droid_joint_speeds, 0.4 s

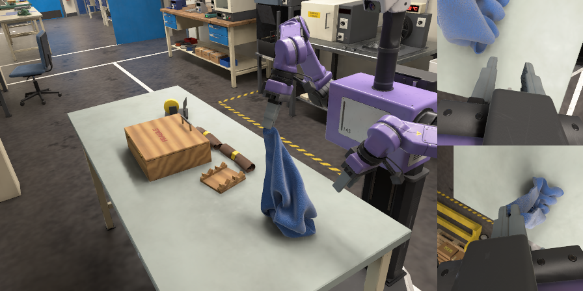R joints 155 9 52 82 -18 -84 138, 525 -15 1202, 41 4 -91, -80 -46 -38, 4. L joints 137 72 61 131 -39 -81 -11, 396 165 1039, 14 -42 -90, -99 -5 -13, 37. Torso joints 704. Base. Camera 1082 708 1644, -42 -77 -48, -86 51 -8

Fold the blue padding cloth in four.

[0.28, -0.03, -0.02, -0.12, 0.17, -0.16, 0.44, 1.00, 0.00, 0.01, 0.00, 0.00, 0.00, 0.00, 0.00, 0.61, 0.000, 0.000, 0.000, 0.000]
